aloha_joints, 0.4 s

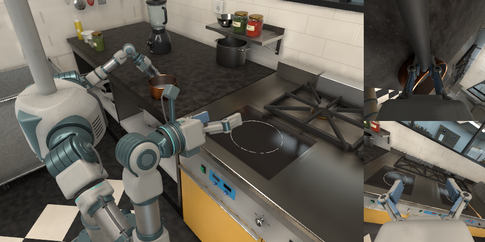R joints 31 52 40 138 -105 85 -8, 392 -382 1320, 96 26 -7, 27 -87 42, 96. L joints 4 59 24 106 -106 82 -101, 477 505 1005, 61 -22 -76, 74 -18 64, 17. Torso joints 363. Base. Camera 147 -785 1654, 27 76 -59, 93 -37 -4
[0.070, 1.025, 0.426, 1.845, -1.848, 1.428, -1.761, 0.18, 0.535, 0.905, 0.706, 2.403, -1.835, 1.489, -0.147, 1.00, 0.363, 0.000, 0.000, 0.000]

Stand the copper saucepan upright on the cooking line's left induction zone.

[0.139, 1.099, 0.428, 1.843, -1.774, 1.481, -1.705, 0.00, 0.532, 0.902, 0.714, 2.404, -1.831, 1.493, -0.150, 1.00, 0.364, 0.000, 0.000, 0.000]
